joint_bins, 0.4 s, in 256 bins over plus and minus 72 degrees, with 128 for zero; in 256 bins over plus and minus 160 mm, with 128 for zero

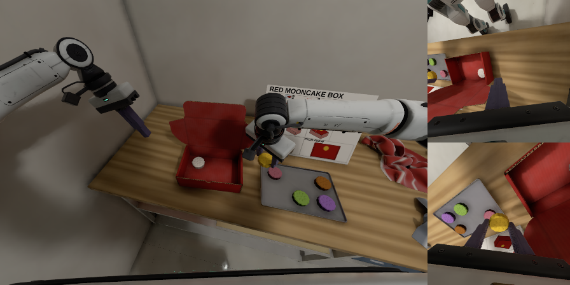R joints 88 38 -94 115 -110 99 -49, 445 -203 935, 21 -29 -93, 81 59 0, 55. L joints 83 47 -73 80 101 -93 25, 522 229 1000, -5 -33 -94, 15 93 -34, 0. Torso joints 388. Base. Head -2 48. Camera 149 -2 1356, 67 -2 -74, -3 -100 0

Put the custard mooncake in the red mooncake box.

124 90 128 97 128 129 135 101 128 128 128 128 128 128 128 1 128 128 128 128 128 128
